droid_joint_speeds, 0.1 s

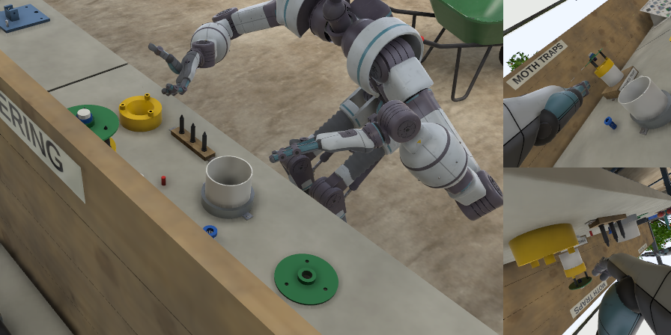R joints 51 59 -27 135 -22 -15 -44, 702 -180 162, 87 3 49, 14 94 -31, 119, tips 21 -32 141, 30 148 142, 6 148 142. L joints 23 60 48 130 75 -70 -5, 585 501 189, 47 5 -88, -84 36 -42, 34, tips 72 -128 92, 37 -174 124, 6 -190 126. Torso joints 272. Camera 1360 1361 1159, -43 -63 -64, -86 51 8

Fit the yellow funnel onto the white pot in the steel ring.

[0.69, 0.36, -0.60, 0.12, 0.86, -0.49, 0.08, 0.00, 0.000, 0.000, 0.000, 0.000, 0.000, 0.000, 0.000, 0.000, 0.000, 0.05, 0.03, -0.17, 0.00, -0.20, -0.03, 0.78, 0.71, 0.000, 0.000, 0.000, 0.000, 0.000, 0.000, 0.000, 0.000, 0.000, 0.000]
